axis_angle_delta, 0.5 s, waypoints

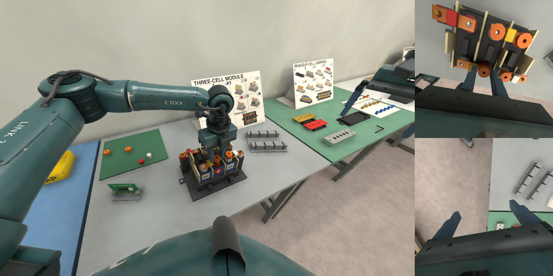R 450 -387 297, -1 -1 -100, 71 70 -1, 110. L 434 9 133, 0 -1 -100, 55 -84 1, 31. Base. Camera 113 9 497, 75 8 -66, 10 -99 0

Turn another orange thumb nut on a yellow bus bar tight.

right position: 0.1 0.0 0.0
left position: 0.1 0.0 0.1; rotation: 0.03 0.00 1.00 12.7; gripper: 1.5
base: 0.0 0.0 0.0
